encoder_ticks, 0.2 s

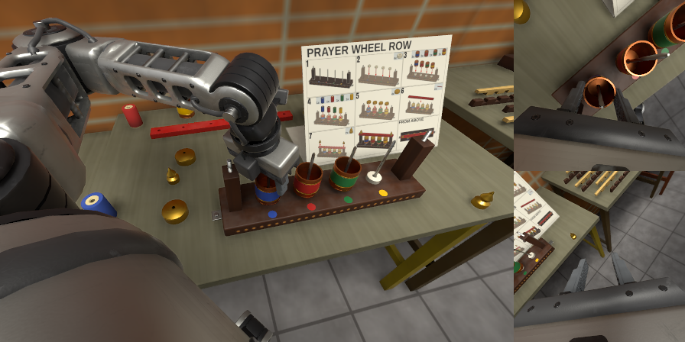R joints 89 93 -62 130 -95 71 32, 413 -339 1017, 70 10 -71, 15 -99 0, 43. L joints 86 65 -86 141 -105 88 75, 337 206 848, 26 -1 -97, -3 -100 0, 52. Torso joints 297. Base. Head 38 47. Camera 103 50 1170, 54 43 -73, 62 -78 0
3056,3107,1346,3531,966,2859,2409,43,3028,2783,1070,3652,854,3045,2901,52,297,0,0,2048,2484,2577

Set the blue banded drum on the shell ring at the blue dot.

3056,3107,1346,3531,966,2860,2409,43,3028,2783,1070,3652,854,3045,2900,68,297,0,0,2048,2483,2577
